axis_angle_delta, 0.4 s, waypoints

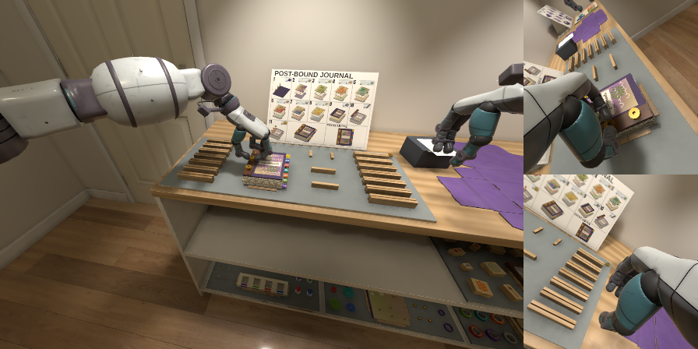R 742 -352 172, 0 0 -100, 100 0 0, 40, tips 22 28 153, 30 88 154, 6 88 154. L 795 145 59, 1 5 -100, -10 99 4, 4, tips 25 -40 133, 27 -73 136, 9 -56 79. Base. Camera 266 16 411, 78 15 -61, 18 -98 0

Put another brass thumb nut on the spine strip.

right position: 0.0 0.0 0.0; gripper: 4.0; thumb: 0.0 0.0 0.0; index: 0.0 0.0 0.0; middle: 0.0 0.0 0.0
left position: 0.0 0.2 0.5; rotation: -0.02 0.01 1.00 23.6; gripper: 0.7; thumb: 0.0 0.1 0.0; index: 0.0 -0.2 0.0; middle: 0.0 0.0 0.0
base: 0.0 0.0 0.0
